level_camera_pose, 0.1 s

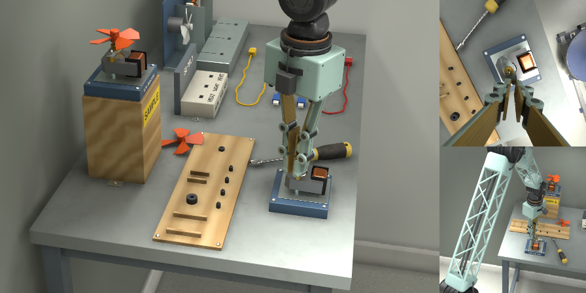R 162 737 1160, 1 100 0, 75 -1 -66, 9. Camera 841, 1 52 85, 100 -2 0
R540684540501600500575499434009

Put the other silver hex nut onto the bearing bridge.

R540684541500600500552500415005
